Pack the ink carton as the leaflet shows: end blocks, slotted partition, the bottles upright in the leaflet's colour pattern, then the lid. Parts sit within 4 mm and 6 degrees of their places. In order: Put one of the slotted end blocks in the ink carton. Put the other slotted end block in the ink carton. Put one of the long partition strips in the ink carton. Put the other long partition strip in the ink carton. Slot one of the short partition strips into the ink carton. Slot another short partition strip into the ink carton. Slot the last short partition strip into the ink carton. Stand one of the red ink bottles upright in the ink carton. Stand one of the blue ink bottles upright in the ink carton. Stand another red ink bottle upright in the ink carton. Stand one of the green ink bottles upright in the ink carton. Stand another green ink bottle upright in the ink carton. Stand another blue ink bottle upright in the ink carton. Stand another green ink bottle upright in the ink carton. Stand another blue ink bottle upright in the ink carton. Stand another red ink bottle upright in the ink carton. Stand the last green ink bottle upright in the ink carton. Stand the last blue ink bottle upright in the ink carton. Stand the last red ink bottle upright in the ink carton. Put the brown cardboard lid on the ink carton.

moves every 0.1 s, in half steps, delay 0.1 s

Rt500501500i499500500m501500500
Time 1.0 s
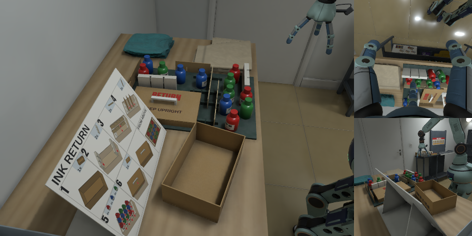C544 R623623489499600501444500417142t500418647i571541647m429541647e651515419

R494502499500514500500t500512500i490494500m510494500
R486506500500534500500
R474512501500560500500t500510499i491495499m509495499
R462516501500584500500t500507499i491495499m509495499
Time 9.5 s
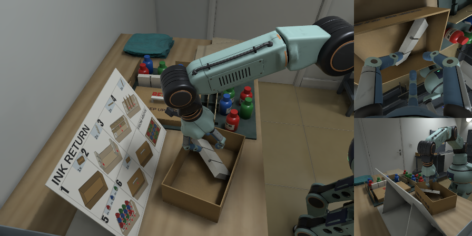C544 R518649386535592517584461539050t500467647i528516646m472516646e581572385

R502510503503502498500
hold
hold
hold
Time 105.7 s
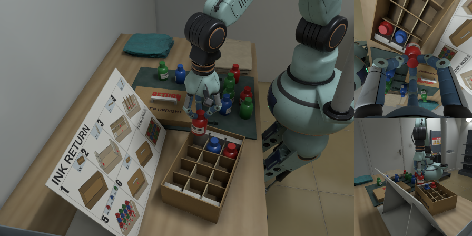C544 R512633400500600501409499541021t500480646i516509646m485508646e572524445

R498504501498500501500
hold
hold
R499522503499500498500
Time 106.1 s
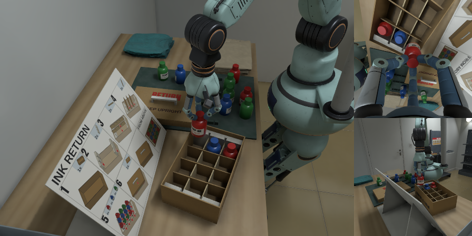C544 R512633400499600500409499541021t500480646i516509646m485509646e572524445

R498544504499498498500
R498540504497498499500t500508497m508494496
R499526503
R501524502
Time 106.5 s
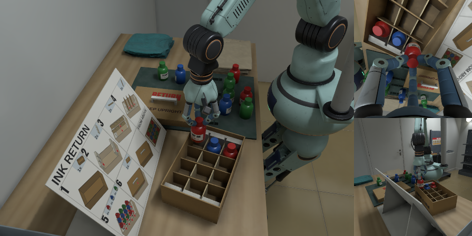C544 R512641401500600499409501540021t500480646i516509646m485508646e569527443

R500532500
R500544500
R499554498
R499554498
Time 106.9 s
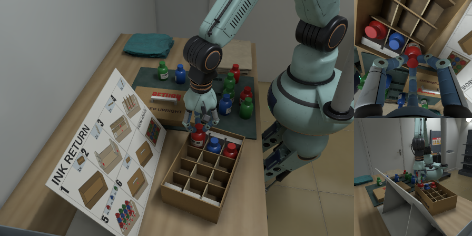C544 R512651401500600499409501541021t500480646i516509646m485508646e565530441

R500548500t500506497i494495497m507496497
R501530502t500502499i498498499m502499499
R500512500t500499500i501501500m499500500
R502504499t500497500i503502500m497502500
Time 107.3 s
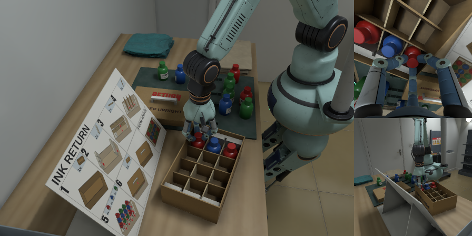C544 R512657401500600499409500541023t500479646i517509646m484508646e562533439

hold
hold
R498500501t500501500
R498496501t500501500
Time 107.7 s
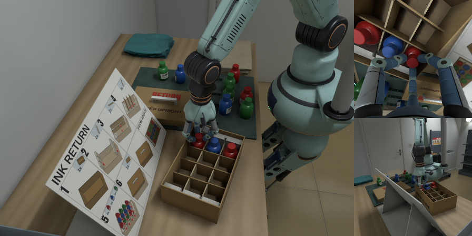C544 R512658401500600499409500541026t500477646i518510646m483509646e562533439

R498474501i501502500
R498450504m499501500
R495438518m498501500
R489444538t500497500i503502500m495503500
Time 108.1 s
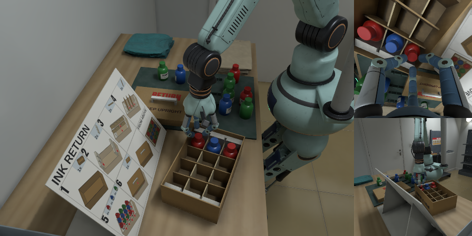C544 R511649402500600498409500540028t500478646i519511646m482510646e565529442

R481466568i503502501
R471488594t500497501
R465498610m499501501
R462500619
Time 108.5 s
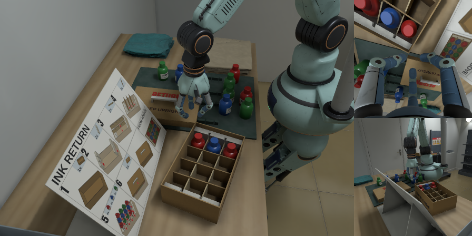C544 R507644418500600498409500541036t500474647i522513646m477513646e567526449

R462502624
R462500624
R461500622503502501500
R461500622
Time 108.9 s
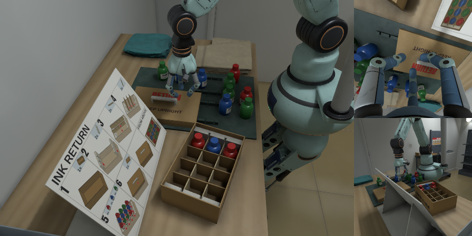C544 R497644448500600498409500541036t500474647i522513646m477513647e564526462

R463500621i501500500
R461500622
R460502623
R461500622
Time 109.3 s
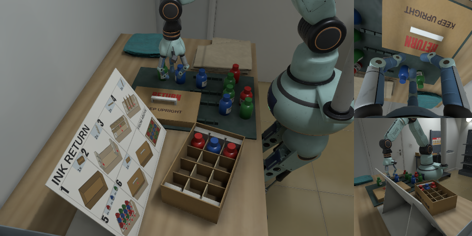C544 R489644475500600499409500541036t500474647i523513647m477513647e559529472

R462500624
R463502618
R468506603
R473510583
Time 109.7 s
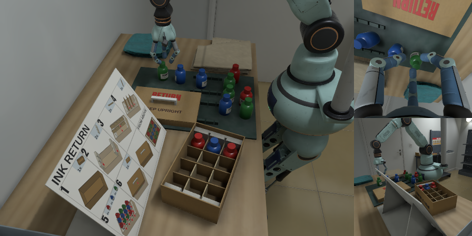C544 R482645501500600499409500541037t500474647i523513647m477513647e554536483

R484514549
R492516524
R496512508
R498508501
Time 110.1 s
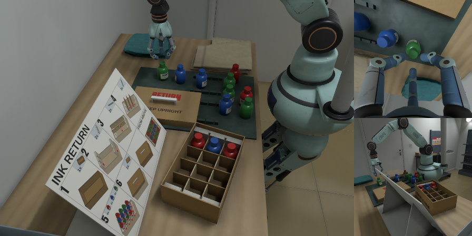C544 R480648508500600499409500541037t500474647i523513647m477513647e551539487

hold
hold
hold
R501520497501500502500
R502540496t500506500i496498500m505497500
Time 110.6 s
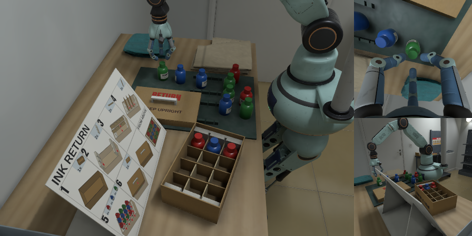C544 R479648508499600500409499541037t500474647i523513647m477513647e550540487

R502542496501498502500
R499532498t500506500i496498500m505497500
R500520500t500505500i496498500m505497500
Ri496498500
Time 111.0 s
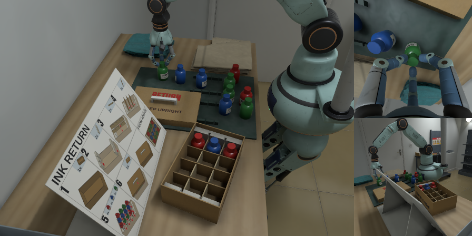C544 R480657507499600500409498540026t500480647i519511647m482510647e548542487

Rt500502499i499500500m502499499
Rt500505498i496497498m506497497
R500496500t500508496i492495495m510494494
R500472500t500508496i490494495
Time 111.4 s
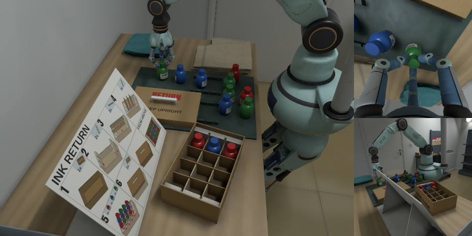C544 R480657507498600500409498541022t500482647i518510647m484510647e548542487

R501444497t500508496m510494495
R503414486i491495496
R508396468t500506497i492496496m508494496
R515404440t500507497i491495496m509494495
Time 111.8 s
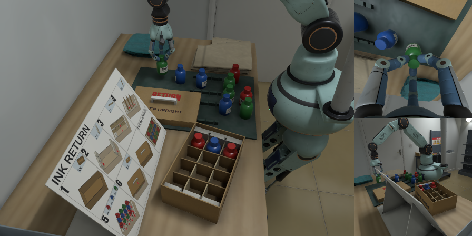C544 R480643505498600501409498540021t500483646i517510646m485509646e555534484

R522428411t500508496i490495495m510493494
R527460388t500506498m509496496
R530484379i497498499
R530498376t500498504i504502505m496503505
